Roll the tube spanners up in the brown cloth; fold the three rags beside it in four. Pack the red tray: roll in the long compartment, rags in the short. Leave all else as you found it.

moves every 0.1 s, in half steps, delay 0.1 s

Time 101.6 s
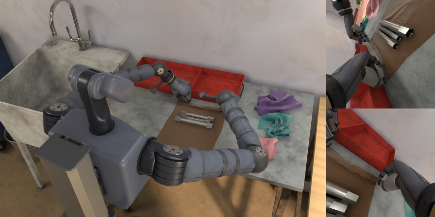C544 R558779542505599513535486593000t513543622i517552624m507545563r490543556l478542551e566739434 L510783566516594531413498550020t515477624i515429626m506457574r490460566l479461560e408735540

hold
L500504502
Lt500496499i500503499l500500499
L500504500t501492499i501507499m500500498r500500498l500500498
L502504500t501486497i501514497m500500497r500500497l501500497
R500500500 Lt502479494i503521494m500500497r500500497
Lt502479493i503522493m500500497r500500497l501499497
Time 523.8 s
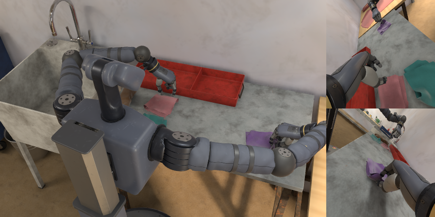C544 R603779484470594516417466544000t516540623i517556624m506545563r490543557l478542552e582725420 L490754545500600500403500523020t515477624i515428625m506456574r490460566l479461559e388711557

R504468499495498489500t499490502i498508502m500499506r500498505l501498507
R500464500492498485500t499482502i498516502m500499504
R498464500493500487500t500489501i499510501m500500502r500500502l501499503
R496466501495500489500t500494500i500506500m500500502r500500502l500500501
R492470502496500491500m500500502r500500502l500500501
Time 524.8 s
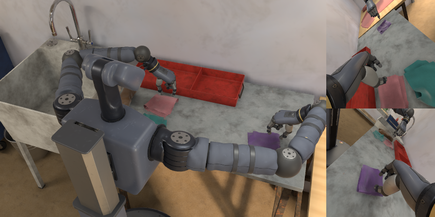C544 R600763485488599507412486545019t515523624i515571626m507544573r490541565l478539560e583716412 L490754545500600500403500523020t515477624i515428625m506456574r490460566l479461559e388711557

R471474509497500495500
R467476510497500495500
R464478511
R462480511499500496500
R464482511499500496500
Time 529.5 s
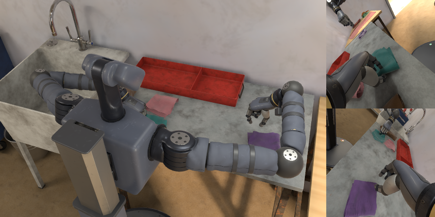C544 R581753492500600500411500546015t515526624i515568626m507544575r490540566l478539560e583713410 L456783527511599494412513545002t516465621i517441622m506456571r490460563l479461556e352723541

L505500497497500495500t499509503i499493503m500500504r500500503l500500503
L503500497496500493500t500503501i500499501m500500503r500500503l500500502
L504500499496500493500t501493498i501509497m500499500r500499500l500501500
L504500499496500493500t502482495i503518494m500500497r500500497l501500498
Lt501487496i502512496m500500497r500500497l501499498
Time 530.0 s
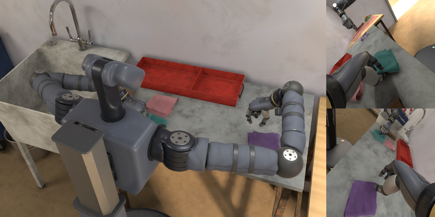C544 R581753492500600500411500546015t515526624i515568626m507544575r490540566l478539560e583713410 L457783526517598491412519544000t516462621i517446622m506456571r490459563l479461557e352724540

L500500500t499505502i498494502m500500504r500501503l500500503
Lt500499500i499500500m500500502r500500502l500500501
Lt499497500i499501500m500500498r499499498l500500498
Lt499507502i499493502m500500502r500500502l500500502
Lm500500502r500500502l500500502
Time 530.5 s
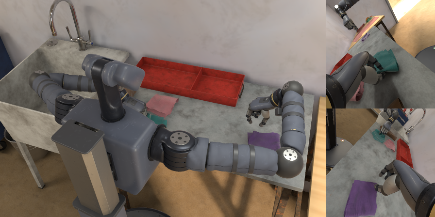C544 R581753492500600500411500546015t515526624i515568626m507544575r490540566l478539560e583713410 L457783526518598491413520544000t516462622i516444623m506456570r490459562l479460556e352725540

Lt500509502i499492502r500501503l500501503
Li500497501m500500501r500500501
Lt500505501i500499500
L500500500t500501501i500501500
L500500500500500498500t500495499i500506498
L502502500499500496500t501489497i501511497m500500497r500500497l501499498
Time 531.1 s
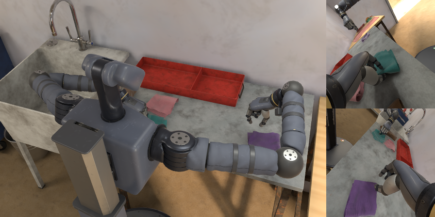C544 R581753492500600500411500546015t515526624i515568626m507544575r490540566l478539560e583713410 L457782526518598491413520544006t515468624i516437625m507456574r490460566l479461559e352724540

Lt502482494i503517494
L503500497497500497500t501487496i502512496m500500497r500500497l501499497
Lt502484494i503515494m500500497r500500497
L502500500500500498500m500500497r500500497l500500498
L502500500t501484493i502516493m500500497r500500497l500500498
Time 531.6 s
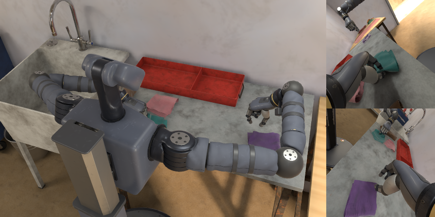C544 R581753492500600500411500546015t515526624i515568626m507544575r490540566l478539560e583713410 L458783526521597489413523544000t517460623i518445624m507456570r490460562l479460556e351725540

L501500498500500498500t500483493m500500497r500500497l500500498
Lt501483493m500500497l500499498
L500500500i503517493m500500497r500499498l500499498
Lm500500497l500499498
Lr499499498l500499498
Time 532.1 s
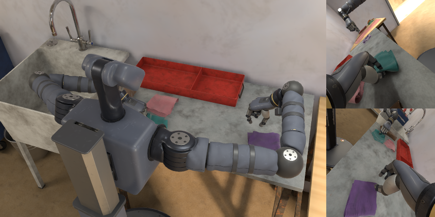C544 R581753492500600500411500546015t515526624i515568626m507544575r490540566l478539560e583713410 L458783525522597489413524544000t516460623i516445624m507456564r491459558l479459552e351725539

Lm500499498
Lt501482493r499499499
Lr500498499
hold
hold
Lt502482492i504518492
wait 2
L502490500500498502500
L504480501503498505500
L506474501504500509500
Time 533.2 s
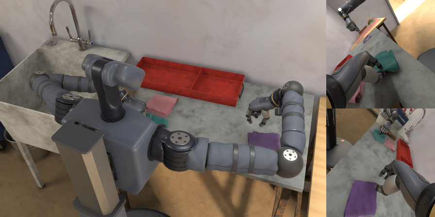C544 R581753492500600500411500546015t515526624i515568626m507544575r490540566l478539560e583713410 L458781526521597490413523543000t517460623i518445624m507455563r490457556l478458551e352724540

L506472501504500509500
L507470502504500509500
L507470502504500509500
L506474501504500509500
L504478501504500507500
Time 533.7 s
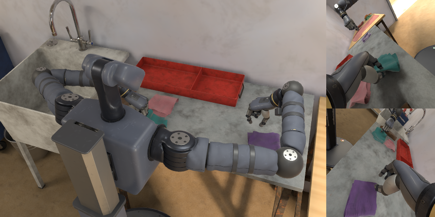C544 R581753492500600500411500546015t515526624i515568626m507544575r490540566l478539560e583713410 L460774526512599494411513544000t517460623i518445624m507455563r490457556l478458551e356722544

L502488501
hold
L500500500
hold
hold
R503500497 L504484499501500504500
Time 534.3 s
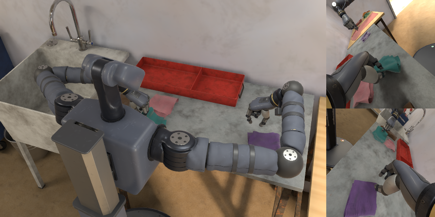C544 R581753492500600500411500546015t515526624i515568626m507544575r490540566l478539560e583713410 L460771526510599495411511544000t517460623i518445624m507455563r490457556l478458551e357721544

R505498497 L506470499503500505500
R507498496 L510464498504500507500
R507498496 L512464499504500507500
R507498496 L515464501504500507500
R505498497 L515464503501500506500e525478517
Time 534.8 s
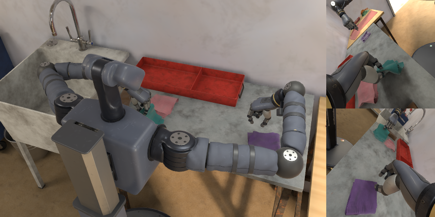C544 R582753491500600500411500546015t515526624i515568626m507544575r490540566l478539560e583713409 L463763526504600498410504544000t517460623i518445624m507455563r490457556l478458551e362717548

R505498495 L517466502501502506500
R507498494 L519468502
R509498496 L523472503502500501500
R507498496 L526478504502500501500
R505498497 L531480507
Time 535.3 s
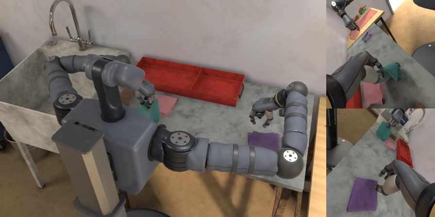C544 R584752490500600500411500546015t515526624i515568626m507544575r490540566l478539560e583713409 L468755527500600500411500545000t517460623i518445624m507455563r490457556l478458551e371713552

R505498497 L535480510500502500500
R505498497 L542482510
R505496497 L546482511500502500500
R505496497 L550484512500502500500
R505498497 L553486514500504500500
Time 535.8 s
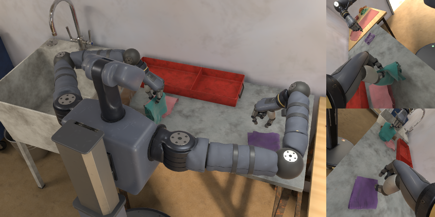C544 R586752489500600500411500546015t515526624i515568626m507544575r490540566l478539560e583713409 L478750529500600500411500546000t517460623i518445624m507455563r490457556l478458551e380712556

R507498496 L552490512
R507498496 L553494508e552492510
R507496496 L553498506e551492508
R507496496 L550502504e551498506
R509496496 L552508502502500500500e554498501
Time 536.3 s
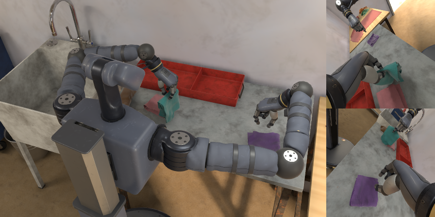C544 R588751488500600500411500546015t515526624i515568626m507544575r490540566l478539560e582712408 L494748532499600500412499548000t517460623i518445624m507455563r490457556l478458551e399710559

R509496496 L554512501502500501500
R509496494 L553514497502500501500
R509496494 L551516492503500503500
R509496494 L548516486
R511496495 L545516481502500501500
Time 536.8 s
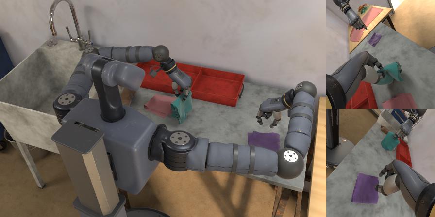C544 R590750487500600500411500546015t515526624i515568626m507544575r490540566l478539560e582712408 L509751531497600502412496548000t517460623i518445624m507455563r490457556l478458551e414710558

R511494495 L542518479503500503500
R509494496 L542520479503500503500
R509496494 L544524477501500504500e551498488
R509496494 L542524477503500503500
R509498496 L540522478503500503500
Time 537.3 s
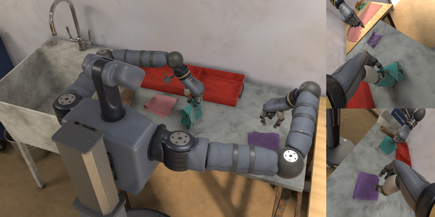C544 R593749485500600500411500546015t515526624i515568626m507544575r490540566l478539560e582712408 L521757525493600503413492548000t517460623i518445624m507455563r490457556l478458551e428711554

R507498496 L538524478503500503500
R505500497 L537526481
R505500497 L537526481502500501500
R505500497 L535526481501500504500
R503500497 L535526481
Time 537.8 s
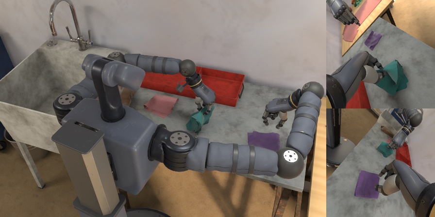C544 R595749484500600500411500546015t515526624i515568626m507544575r490540566l478539560e582712408 L530764520490599506413489548000t517460623i518445624m507455563r490457556l478458551e438713550

R503500497 L533526482502500501500
R503500497 L531526482502500501500
R503498497 L529526485502498501500
L527524485502500501500e534506477
R502500500 L527522485502500501500e532502478
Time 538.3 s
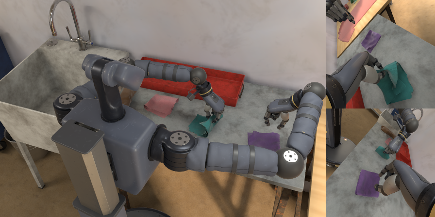C544 R596749484500600500411500546015t515526624i515568626m507544575r490540566l478539560e582712408 L540772515487599507413486547000t517460623i518445624m507455563r490457556l478458551e450717543

R502502500 L525522486500500502500
R504500499 L523522486500500502500
L524520488
R501498498 L522520489502500501500
L518516489
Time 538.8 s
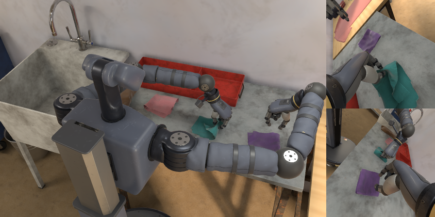C544 R597749483500600500411500546015t515526624i515568626m507544575r490540566l478539560e583712409 L547778511485599508414483547000t517460623i518445624m507455563r490457556l478458551e458719536

L511510493
hold
hold
hold
hold
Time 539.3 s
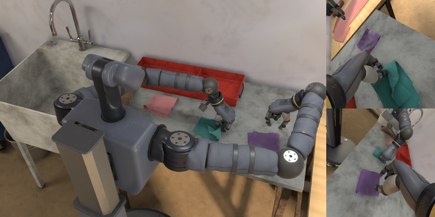C544 R597749483500600500411500546015t515526624i515568626m507544575r490540566l478539560e583712409 L549780510485598509414483547000t517460623i518445624m507455563r490457556l478458551e459720535

L505494497
L511488493498500499500t500489496i501511496m500500502r500501502l500501501
L509474494497500497500t499503500i499497500m500501506r500501503l501503503
L502462500496500493500t498513501i497488501m500503509r500502508l501502505
L497460503496500491500t498515501i497486501m499501508r500501505
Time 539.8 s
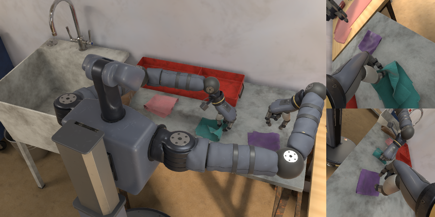C544 R597749483500600500411500546015t515526624i515568626m507544575r490540566l478539560e583712409 L550777509486599507413484548000t517461623i518445624m507456565r490458558l478460552e460719534

L496466501494500493500m500501504l500500503
L494472501495500495500t500505500i499496500m500500502r500500502
L488478503497500495500t500501500m500499502l500500502e483488516
L483480506499500494500i500501500r500500502e474488521
L477482508497500495500r500500502l500500502e469490524
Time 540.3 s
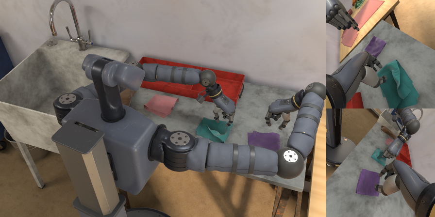C544 R597749483500600500411500546015t515526624i515568626m507544575r490540566l478539560e582711408 L549767510493600503413492548016t515475624i515431625m507457574r490459564l478461558e454716540

L471482509497500495500e465494527
Re500502500 L466482512497500497500i500499500
L462484513497500497500t501496499i501504499m500500499
L458488514497500497500t500499500i500501500m499500500
L452492516t500496500i500504500m500500499
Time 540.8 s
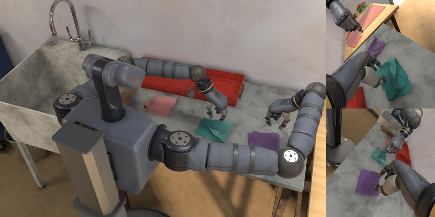C544 R597749483500600500411500546015t515526624i515568626m507544575r490540566l478539560e583712409 L540763513498600501412498548014t515473624i516433625m506456574r490459566l478461559e443714548

L449492519500500498500t500501501i500499501m500500501
L447494519500500498500t500497500i500503500m501500500
L448496517t500502500i500499500m500500501
L465498510498500500500t500501500
hold
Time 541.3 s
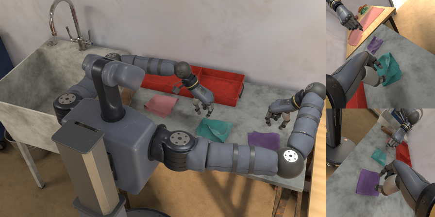C544 R597749483500600500411500546015t515526624i515568626m507544575r490540566l478539560e583712408 L527761518500600500412500548012t515472624i516434625m507457574r490459566l478461559e430715554

hold
hold
L500500500500492500500
L500498500500486500500t500499500i499501500
L500500500500482500500t500500501i499500500
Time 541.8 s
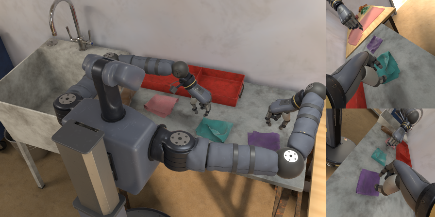C544 R597749483500600500411500546015t515526624i515568626m507544575r490540566l478539560e583712408 L526761518500600499410500545014t515473624i516433625m506456575r490459566l478461559e430714554

L502502500500480500500t500501500
L502500500500480500500t500501500
L502500500502478500500t500500499
L502502500502476500500t500499500
L502502500500476500500
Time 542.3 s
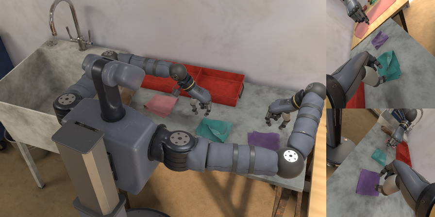C544 R597749483500600500411500546015t515526624i515568626m507544575r490540566l478539560e583712408 L527762518500600500403500526014t515474624i515433625m506456575r490459566l478461559e430712554

L502502500500476500500e504486499
L502502500500474500500t500499500i500501500
L502504500500472500500
L502504500500472500500
L502504500500472500500
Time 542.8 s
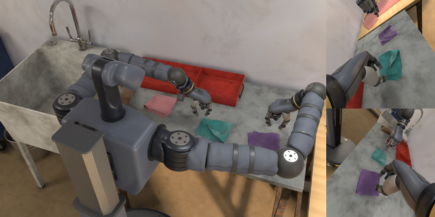C544 R597749483500600500411500546015t515526624i515568626m507544575r490540566l478539560e583712408 L527762517500600500400500501012t515472624i515434625m506456574r490459566l478461559e431709553

L502504500500472500500
L502506500500470500500
L502506500500470500500
L502506500502470500500
L504506499502470500500t500499500i500501500e522496490
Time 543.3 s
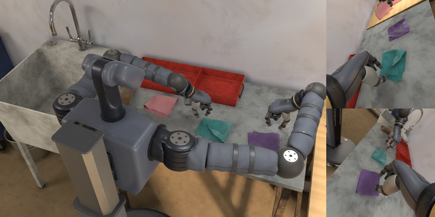C544 R597749483500600500411500546015t515526624i515568626m507544575r490540566l478539560e583712408 L528764518500600500404500473012t515472624i515434625m506456574r490459566l478461559e435710552

L504506499500470500500
L502506500500470500500
L502508500500468502500
L502508501500468502500
L504506501500468500500
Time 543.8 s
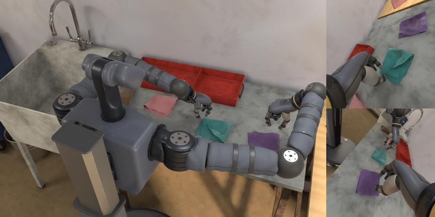C544 R597749483500600500411500546015t515526624i515568626m507544575r490540566l478539560e583712408 L529766517500600500416500446011t515472624i515435625m506457574r490459566l478461559e441711549

L504508499500468500500
L502508500500466500500e531498482
L502508500502464500500e527514483
L504510501502464500500e526538481
L504512501500466500500t500499500i500501500
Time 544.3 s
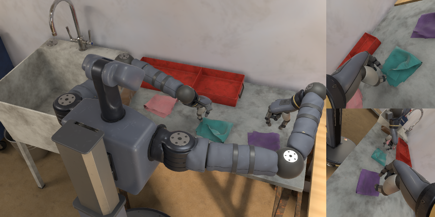C544 R597749483500600500411500546015t515526624i515568626m507544575r490540566l478539560e583712408 L530768518500600500435500424011t515471624i515435625m506457574r490459566l478461559e447713545

L502512501500468500500t500499500
L502512501500470500500t499500500
L502514501500472502500t500501500
L502514500500476502500
L502514500500482500500
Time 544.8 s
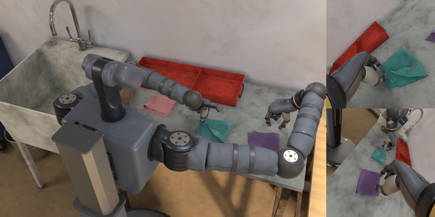C544 R597749483500600500411500546015t515526624i515568626m507544575r490540566l478539560e583712408 L531771518500600500461500408010t515471624i515435625m506457574r490459566l478461559e454719540

L500514502500488500500
L500516502500492500500
L500518500500494500500
L500520500500496500500
L500520502500496500500
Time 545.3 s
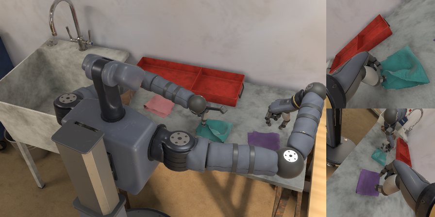C544 R597749483500600500411500546015t515526624i515568626m507544575r490540566l478539560e583712408 L531776518500600500473500404011t515472624i515435625m506457574r490459566l478461559e456723537

L500522500
L500520500
hold
L500502500
hold
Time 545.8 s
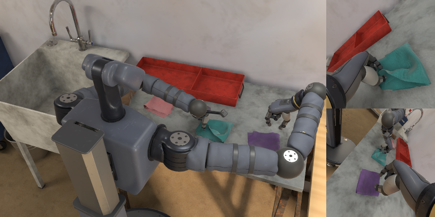C544 R597749483500600500411500546015t515526624i515568626m507544575r490540566l478539560e583712408 L531781518500600500474500403011t515472624i515435625m506457574r490459566l478461559e457725536

hold
L498502500t500497499i500503499
L498504500t501492498i501507498m500500498r500500498l501500499
Lt500498500i500502500m500500499r500501500l501500500
Lt500493498i501507498m500500498r500500499l501500499
Lt499502501i499499501m500500501r500500501l500500501
L500502500t500500501i500501500
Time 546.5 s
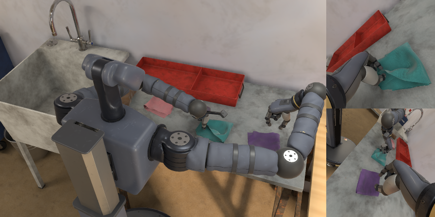C544 R597749483500600500411500546015t515526624i515568626m507544575r490540566l478539560e583712408 L531781518500600500474500403004t515467623i516440624m506457573r490460565l479461559e456725536

Lt501495499i501505499m500500499r500500499l500500499
Lt501500500i500499500m500500501r500500501l500500501
Lt501494499i501505499m500500499r500500499l500500499
Lt499501502i499498502m500500501r500500501l500500501
Lt500499500i499500500
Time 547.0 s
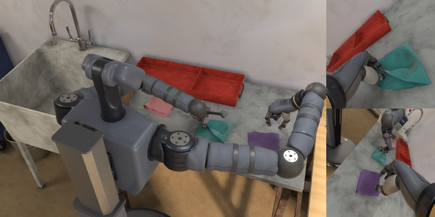C544 R597749483500600500411500546015t515526624i515568626m507544575r490540566l478539560e583712408 L531782518500600500474500403000t516463623i516444624m506457573r490460565l479461559e456726536

Lt500491497i501508497m500500498r500500498l500500498
Lt500498500i500501500m500500501r499500500l501500500
Lt500494499i501505499m500500499r500500499l500500499
Lt500499500i500500501m500500501r500500501l500500501
Lt501490497i502509497m500500498r500500498l500499499
Lt502483493i503516493m500500497r500500497l501499497
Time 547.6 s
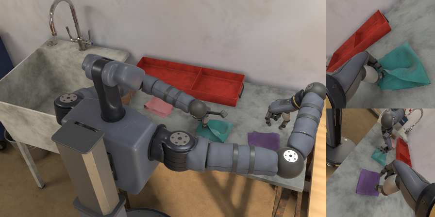C544 R597749483500600500411500546015t515526624i515568626m507544575r490540566l478539560e583712408 L531782518500600500474500403000t516461624i517446625m507457573r490460565l478461559e457725536

Lt502482493i503517493
Lt501483493m500500497r500500497
Lm500500497r500500497l500500498
Lt500483493m500500497l500500498
Lm500500497r500500497l500500498
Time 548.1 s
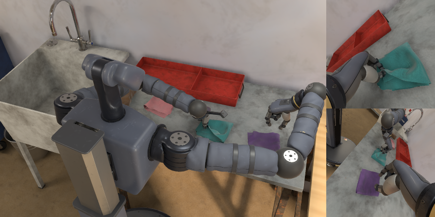C544 R597749483500600500411500546015t515526624i515568626m507544575r490540566l478539560e583712408 L531782518500600500474500403000t518459623i520446625m507456568r490460560l479460555e457725536

Li499517492m500500497l500499498
Lt500483493m500500497r500499498l500499498
Lr500499498l500499498
Lm500499498
Lr499499499l500499499
hold
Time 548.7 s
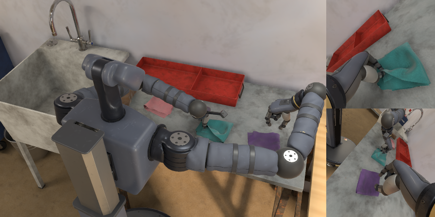C544 R597749483500600500411500546015t515526624i515568626m507544575r490540566l478539560e583712408 L531782518500600500474500403000t515459623i517446625m507455563r490459556l478458551e456725536

L498496500r500498499
L498488499500502500500
L498480499500504500500
L498476499500504500500
L497474497500506500500
L497474497502506500500
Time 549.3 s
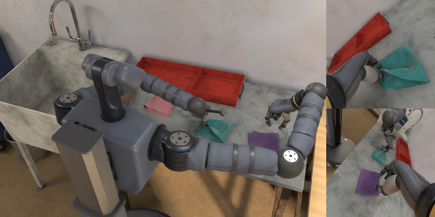C544 R597749483500600500411500546015t515526624i515568626m507544575r490540566l478539560e583712408 L531777518500600500471500404000t515459623i517446625m507455563r490457556l478458551e456723538

L497474497500506500500
L497474497500506500500
L498476499500504498500
L500478498500504498500
L500484498500504500500
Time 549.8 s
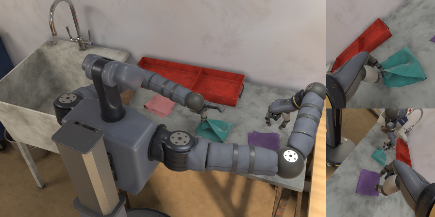C544 R597749483500600500411500546015t515526624i515568626m507544575r490540566l478539560e583712408 L530771517500600500467500406000t515459623i517446625m507455563r490457556l478458551e455720539

hold
L500498500
hold
hold
L502484500500502500500
L506470499502506500500
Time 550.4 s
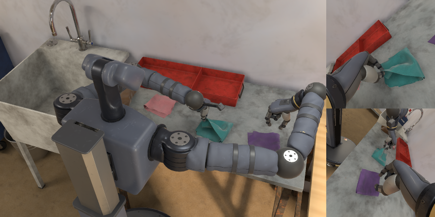C544 R597749483500600500411500546015t515526624i515568626m507544575r490540566l478539560e583712408 L530769517500600500465500406000t515459623i517446625m507455563r490457556l478458551e455719539

L507460496504506499500
L507458496502506500500e506458499
L508454498502506500500e504446501
L510450500504508499500e503452497
L510448498503508497500e503448495
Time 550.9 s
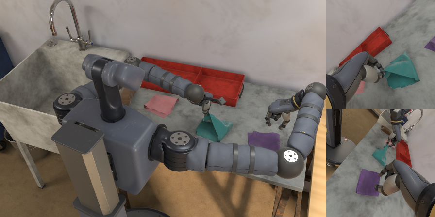C544 R597749483500600500411500546015t515526624i515568626m507544575r490540566l478539560e583712408 L533757516501600503460503409000t515459623i517446625m507455563r490457556l478458551e456708539

L510448498503506497500e501442494
L510444498503506497500e499450494
L510442498504508499500e496448493
L510440500504506499500e497440488
L510440500505506497500e497450488
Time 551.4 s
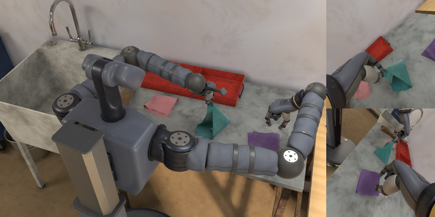C544 R597749483500600500411500546015t515526624i515568626m507544575r490540566l478539560e583712409 L536741516503600506453507412000t515459623i517446625m507455563r490457556l478458551e456692536

L510440500505506497500e495456489
L509440502505504497500e494444483
L509438502505504497500e492448483
L509438502505504497500e494460485
L508440500505506497500e491452482
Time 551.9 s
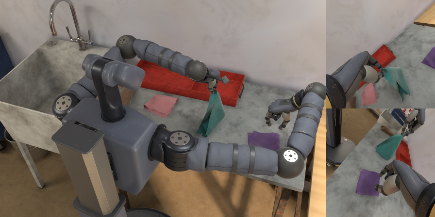C544 R597749483500600500411500546015t515526624i515568626m507544575r490540566l478539560e583712409 L539725516506599511450513414000t515459623i517446625m507455563r490457556l478458551e454679532

L509442502505504497500e489450480
L507444502505504497500e492464483
L509446502505504497500
L507448502507502494500
L507450502507502494500e491468482
